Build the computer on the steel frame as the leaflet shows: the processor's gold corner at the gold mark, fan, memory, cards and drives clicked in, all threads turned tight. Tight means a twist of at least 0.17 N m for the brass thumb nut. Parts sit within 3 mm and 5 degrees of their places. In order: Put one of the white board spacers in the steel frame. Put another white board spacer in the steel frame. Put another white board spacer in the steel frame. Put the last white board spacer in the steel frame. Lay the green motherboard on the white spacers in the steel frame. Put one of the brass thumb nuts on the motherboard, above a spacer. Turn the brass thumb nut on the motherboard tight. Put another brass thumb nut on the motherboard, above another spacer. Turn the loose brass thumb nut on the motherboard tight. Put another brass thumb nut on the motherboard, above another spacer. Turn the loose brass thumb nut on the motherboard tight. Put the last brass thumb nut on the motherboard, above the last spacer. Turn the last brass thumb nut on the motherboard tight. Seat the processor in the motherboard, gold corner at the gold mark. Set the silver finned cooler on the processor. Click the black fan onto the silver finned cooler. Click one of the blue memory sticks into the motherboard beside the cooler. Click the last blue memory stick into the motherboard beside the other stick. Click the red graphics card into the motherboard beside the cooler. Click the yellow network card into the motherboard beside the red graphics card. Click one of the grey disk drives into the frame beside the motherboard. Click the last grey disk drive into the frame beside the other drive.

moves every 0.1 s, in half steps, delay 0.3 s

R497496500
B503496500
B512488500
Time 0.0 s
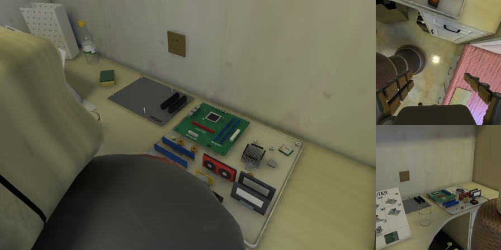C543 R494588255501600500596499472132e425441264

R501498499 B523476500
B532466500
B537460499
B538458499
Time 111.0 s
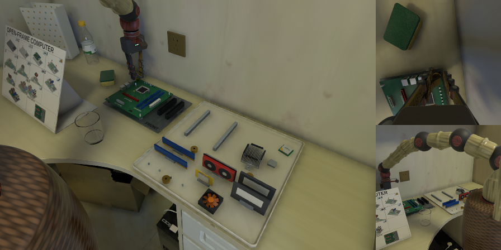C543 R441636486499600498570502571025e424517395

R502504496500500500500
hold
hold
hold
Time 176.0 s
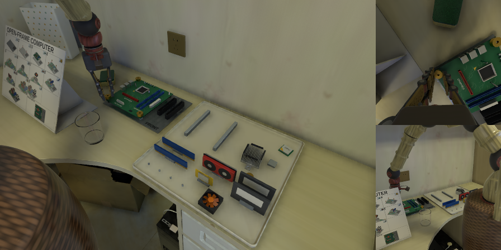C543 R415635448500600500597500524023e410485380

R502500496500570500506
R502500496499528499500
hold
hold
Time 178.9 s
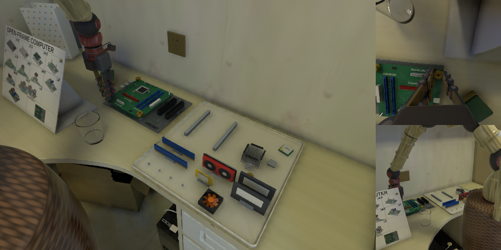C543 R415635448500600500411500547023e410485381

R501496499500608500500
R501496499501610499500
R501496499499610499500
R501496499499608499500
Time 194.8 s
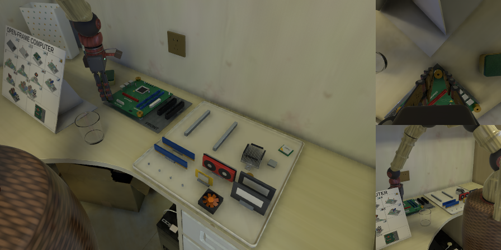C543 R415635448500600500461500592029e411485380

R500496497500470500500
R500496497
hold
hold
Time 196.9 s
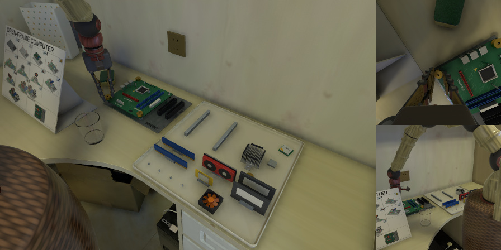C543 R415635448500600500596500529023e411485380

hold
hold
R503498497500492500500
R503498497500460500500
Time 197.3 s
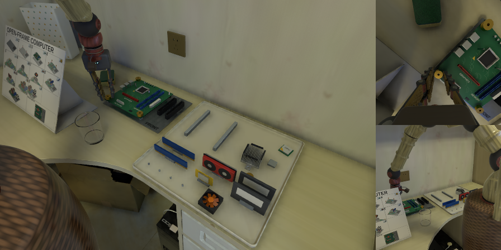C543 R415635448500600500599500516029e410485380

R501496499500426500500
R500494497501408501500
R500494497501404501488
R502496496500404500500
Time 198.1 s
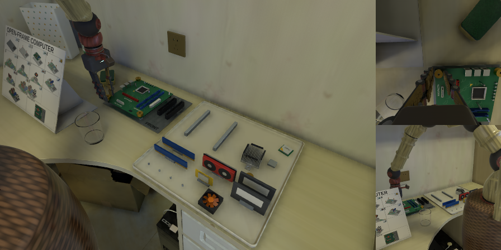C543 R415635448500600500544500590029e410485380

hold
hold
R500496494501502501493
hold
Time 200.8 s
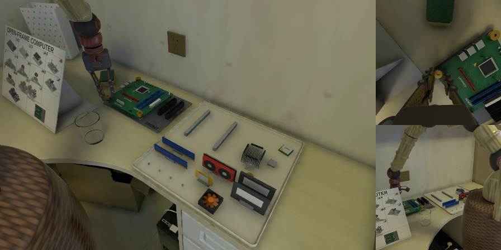C543 R415635448500600500595500532022e410485380

R500496497500502500506
hold
hold
hold
hold
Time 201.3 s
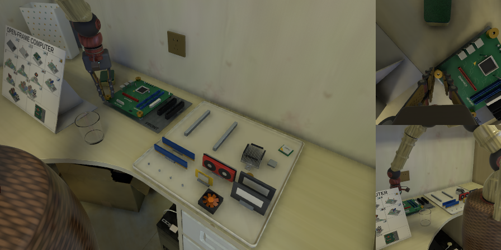C543 R415635448500600500595500531022e410485380

hold
hold
R503474497
R509452492500500500507
R532444476500504500500
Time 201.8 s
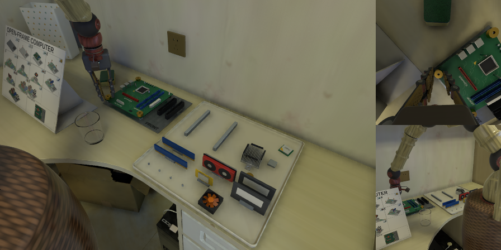C543 R415635448500600500595500530028e410485380

R559454452499508501500
R585470433499510501500
R601482424500512500500
R606490420500516500500
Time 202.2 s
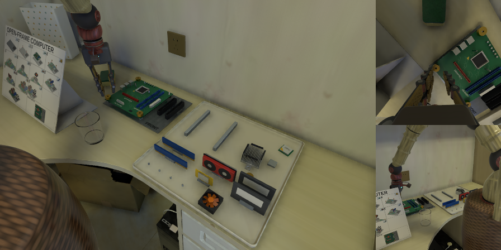C543 R419627445500600500596500529028e412479377

R606490420500518500500
R606490417499518499500
R606490417499518499500
R606490417499520499500
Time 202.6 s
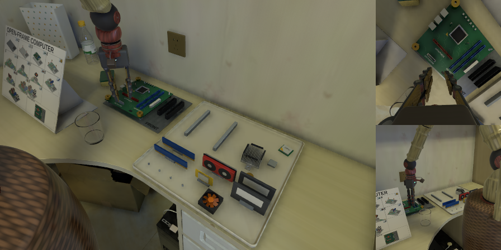C543 R443624428499600501598501517035e426470366

R607492419499522499500
R607490419499522499500
R606492420499522499500
R606490420499522499500
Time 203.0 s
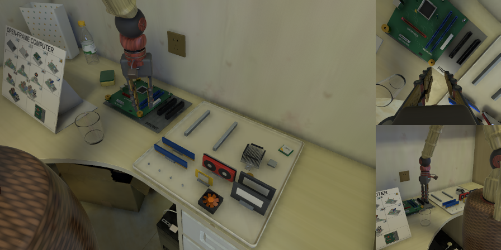C543 R465622411499600501600501503035e439466357

R606490420499522499500
R609490420499522499500
R607492419499522499500
R606490420499522499500
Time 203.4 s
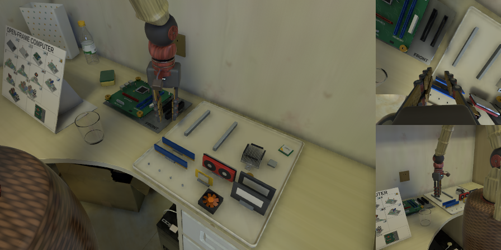C543 R484621396499600501599501489035e448465350

R604490421499522499500
R607490422497520497500
R606490420497518497500
R604490421499516499500
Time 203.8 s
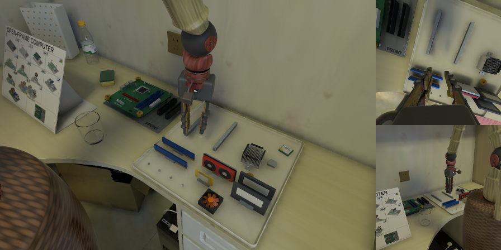C543 R510619377498600501596502472035e463465337

R601492424499516499500
R591500431499512499500
R576510441499510499500
R556526460499508496500
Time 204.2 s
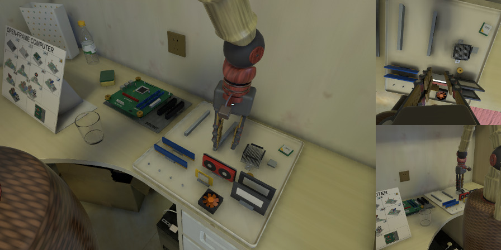C543 R532618361499600501592502460035e474468327

R532540476
R512542489499502499500
R503532494
R500516497
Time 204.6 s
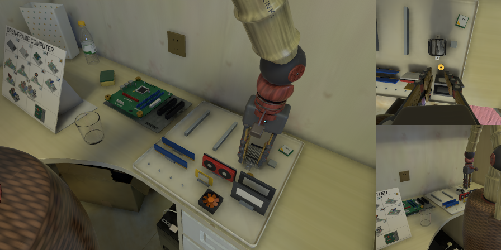C543 R545624351499600500589501455035e482475323

hold
hold
hold
hold
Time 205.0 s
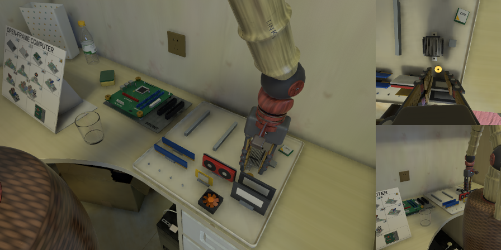C543 R545629351499600500589501455035e485478323

hold
R496496501
hold
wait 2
R497496500
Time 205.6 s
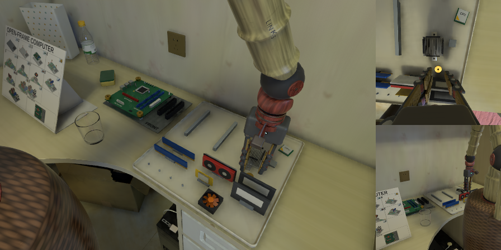C543 R545628351499600500589501455035e484478324

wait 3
R499512499
R500528500
R500540500
R500540500500500497500
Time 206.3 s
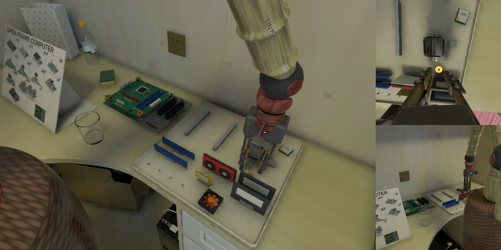C543 R545629351499600500589501455035e485479324

R497532500
R496520498501500499484
R499506499
R497502497
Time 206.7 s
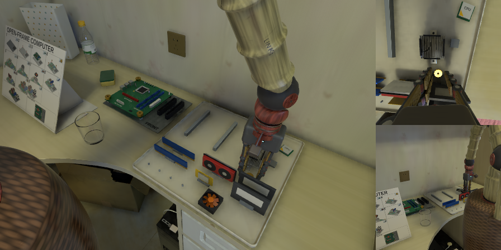C543 R545638352500600500589500455035e487485325

hold
hold
hold
hold
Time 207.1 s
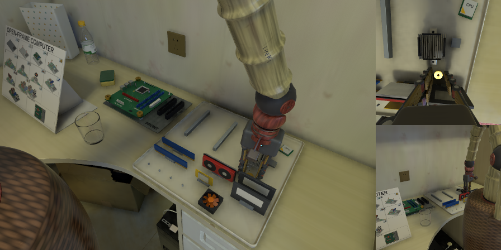C543 R545640352500600500589500455029e488486325

hold
hold
R497474500
R494452505500498500500
R489432524500488500500
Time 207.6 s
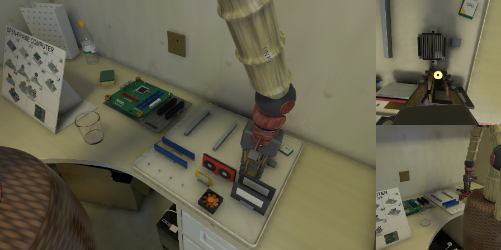C543 R545640352500600500589500455022e488486325

R477434546500478500500
R468450578500466500500
R458474603499456501500
R452490617499448501500
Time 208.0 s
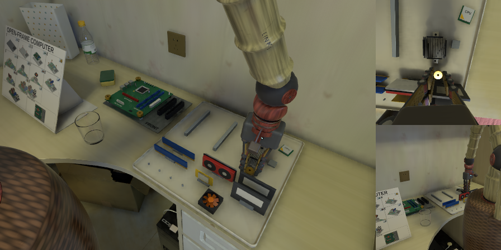C543 R544630355500600501592500460022e483478327

R450494618500444500500
R448494615503440500500
R445492612503436500500
R441494610503434500500
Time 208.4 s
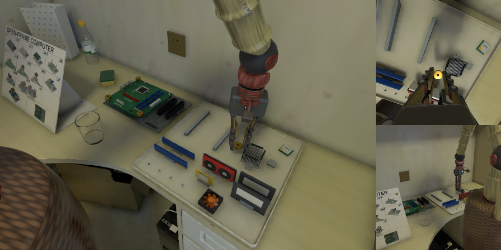C543 R535626377500600499600500492022e476478339

R435494610503432500500
R431494609501430501500
R427494604501430501500
R424494601501430501500
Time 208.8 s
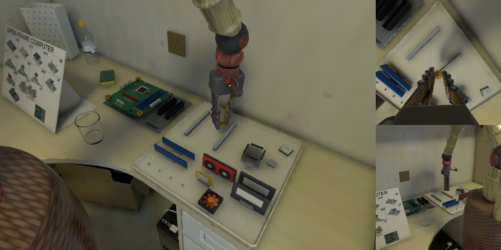C543 R524625401500600499593500537022e469481352

R419494595503432500500
R416492595503436500500
R412494591501438501500
R412496588501442501500
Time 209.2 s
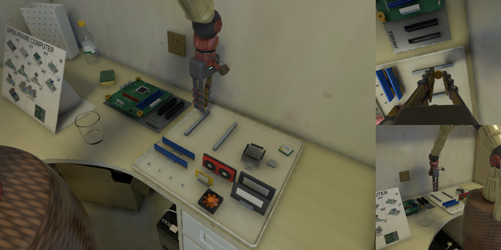C543 R508625423500600499562501578022e460484363

R414496584501448501500
R423494576501458501500
R432496565501468501500
R448508550503476500500
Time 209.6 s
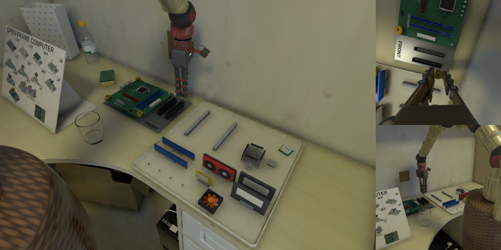C543 R492624440500600499528501596022e452487371

R463520536503482500500
R478530517501490501500
R491526505
R500514497
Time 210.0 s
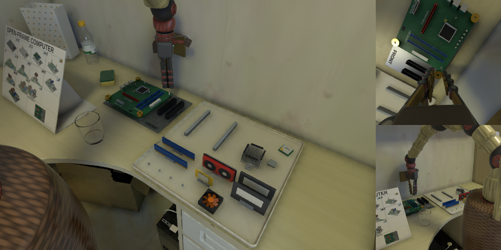C543 R477626455501600499501501600022e443493379

R502502496
hold
hold
hold
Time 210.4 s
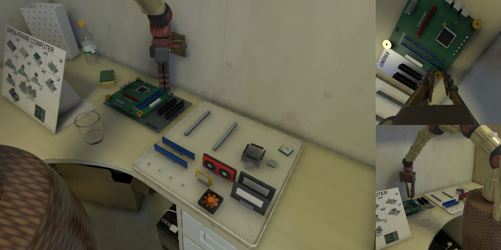C543 R475631457500600500498500600022e443496381

hold
R501496499
hold
R502496496
hold
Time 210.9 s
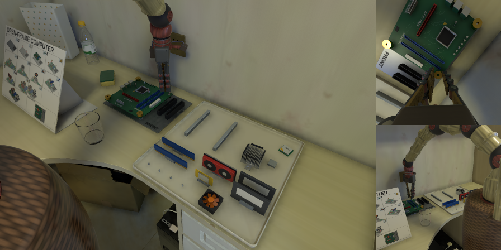C543 R475631457500600500498500600022e443496381

R500496497
hold
hold
hold
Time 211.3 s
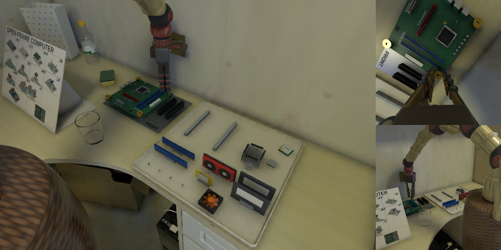C543 R476631457500600500498500600022e443496380

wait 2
R503496497
R506498497
R510498496
R510500496
R510498496
R507498496
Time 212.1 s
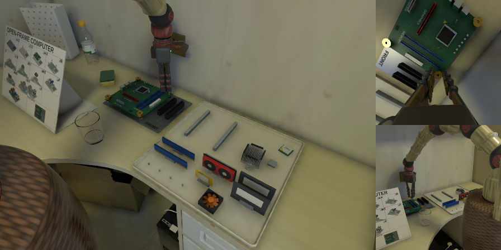C543 R476631457500600500498500600022e444496380

R506498497
R503500497
R501502499
R500504497
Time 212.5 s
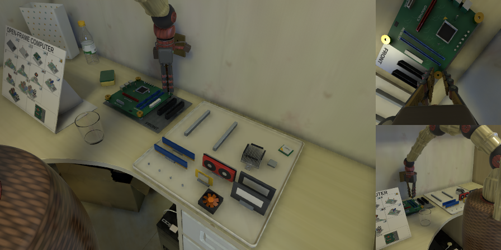C543 R478631457500600500498500600022e445497380

R499506496
R497508497
R499508499
R499504499
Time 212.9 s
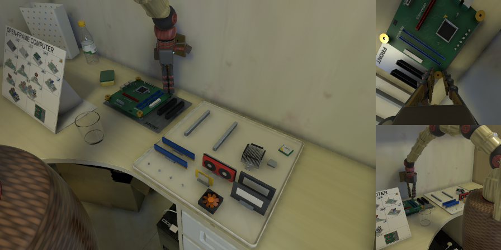C543 R479633457500600500498500600022e445498381

hold
R500498497
hold
R500498497500502500500
R500498497500538500500
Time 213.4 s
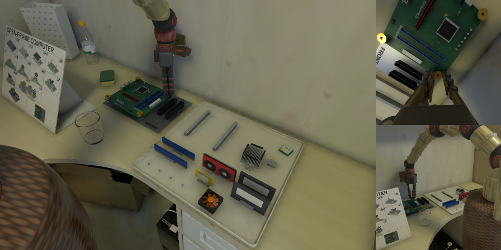C543 R479635457500600500498500600022e445499381

R500498497501586499500
R500498497501616499500
R500498497500622500500
R500498497500622500500
R500498497500622500500
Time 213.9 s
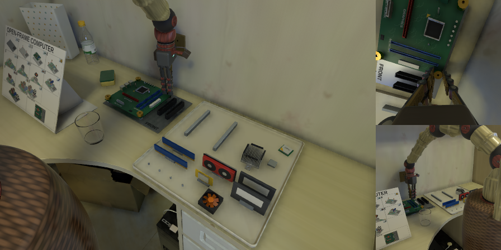C543 R479635457500600500547499588022e445499381

R499498496500622500500
R499498496500624500500
R499498496499624499500
R499498496499622499500
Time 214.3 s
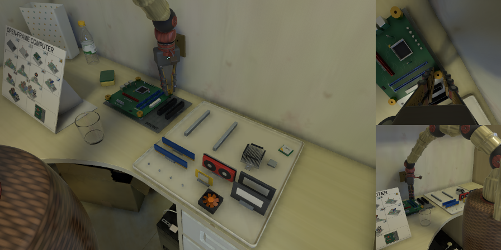C543 R479635457500600501598500520022e445499381

R497498494500622500500
R497498494500622500500
R496498496500622500500
R496498496500622500500
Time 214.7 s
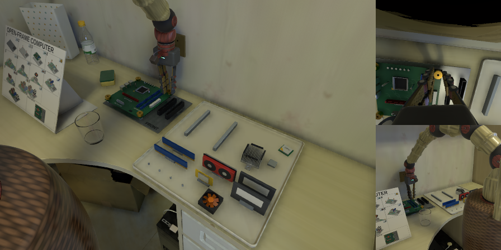C543 R479635456500600500577500437022e445499381

R497498497500624500500
R496498498500624500500
R496498498500622500500
R496498498500622500500
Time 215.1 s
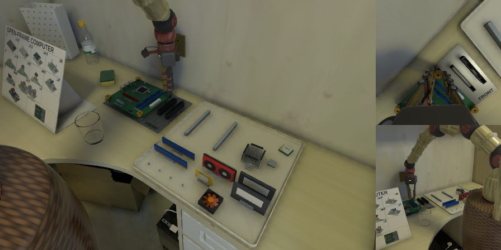C543 R479635456500600500500500400022e445499381

R496498498500622500500
R497498500500620500510
R497498500500582500507
R497498500500536500500
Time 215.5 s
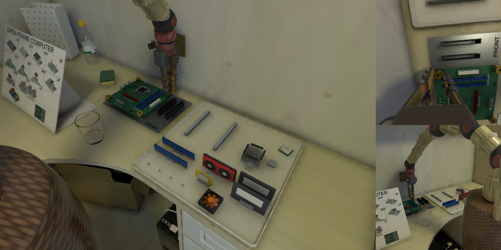C543 R479635456500600501423501437022e445499381

hold
hold
hold
R499498499500496500500
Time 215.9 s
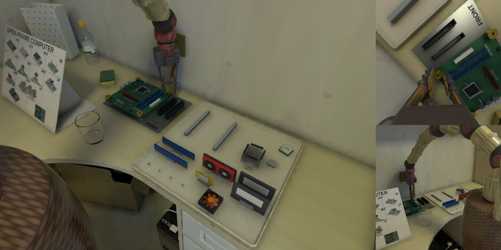C543 R478635456500600500405500470026e445499381

R500496497500462500500
R500492497500418500500
R500492497500390500500
R500492497500384500500
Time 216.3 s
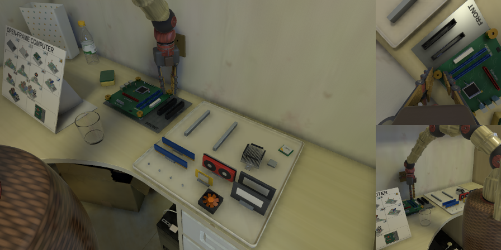C543 R478635456500600500408500460029e445499381

R499496496501384501500
R500496497501384501500
R500496497500384500500
R501496499500384500500
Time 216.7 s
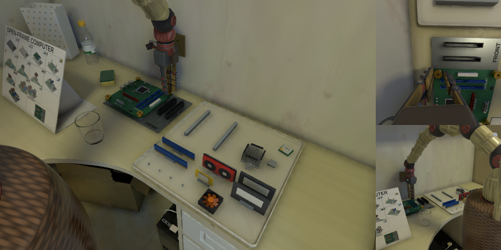C543 R478634456500600500466500406029e445498381

R500496497500384500500
R500496497500384500500
R500496497500384500500
R501498499499384501500
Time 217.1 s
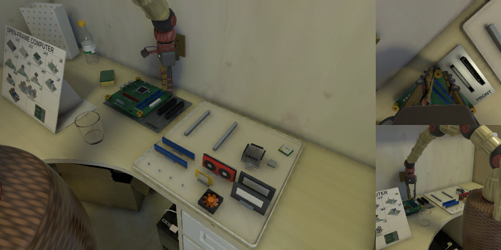C543 R479634456500600500537500407029e445498381

R501498499499384501500
R500496500501384501500
R500494500501384501500
R500496497501384501500
